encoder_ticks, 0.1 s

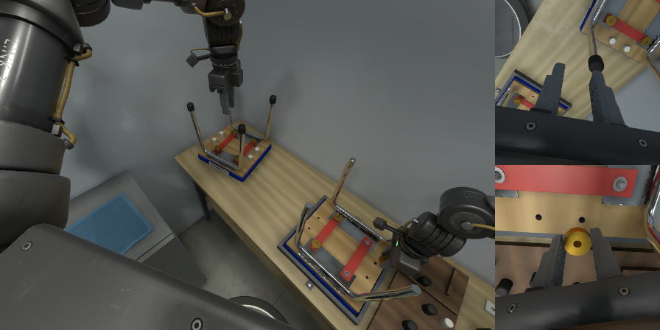R joints 85 46 -118 114 -62 -15 -104, 418 -318 111, 0 0 -100, 98 -19 0, 29. L joints 123 21 -126 81 -72 34 -125, 601 249 410, 0 -1 -100, 100 -2 0, 29. Torso joints 821. Base. Camera 124 25 753, 61 21 -76, 32 -95 0
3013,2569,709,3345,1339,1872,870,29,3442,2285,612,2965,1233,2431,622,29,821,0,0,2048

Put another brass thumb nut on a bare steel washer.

3028,2518,713,3299,1334,1906,705,24,3442,2286,612,2966,1234,2431,622,29,821,0,0,2048
